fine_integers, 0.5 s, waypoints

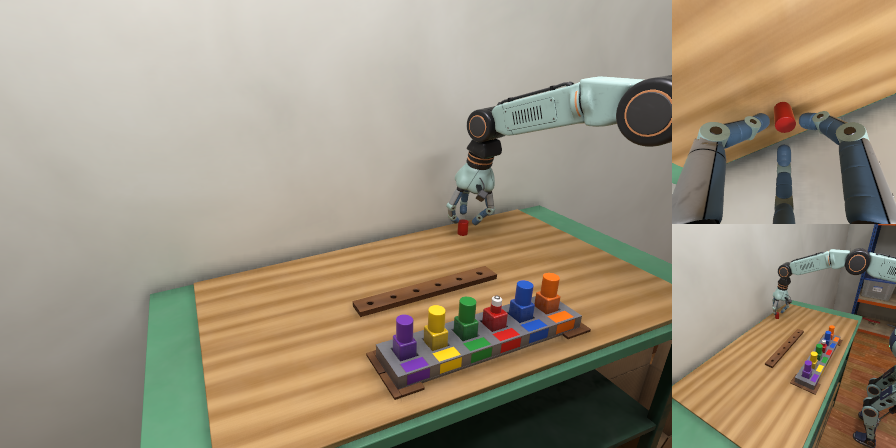R 742 138 914, 21 3 -98, 80 57 19, 41, tips 0 -28 147, 25 14 147, -25 15 147. Base. Camera -117 758 1376, 87 -27 -42, -32 -94 -6
74168,13771,91366,13676,26312,1873,4084,0,-2763,14684,2458,1417,14684,-2530,1471,14665,0,0,0

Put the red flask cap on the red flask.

74326,14056,89304,13668,26279,1959,2235,0,-1662,14684,1575,895,14688,-1711,1038,14667,3,16,0
